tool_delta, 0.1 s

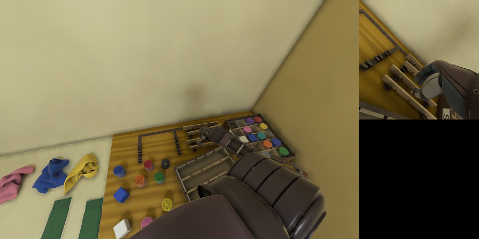R 136 622 355, 5 100 -2, -25 3 97, 15, tips 13 25 104, 19 53 105, 5 53 105, -8 34 55, -18 33 50. Base. Camera 1587, 0 78 63, 100 0 0

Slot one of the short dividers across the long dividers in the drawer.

R477505491498503503501t500499500i500500500m500501500r500500500l500500500
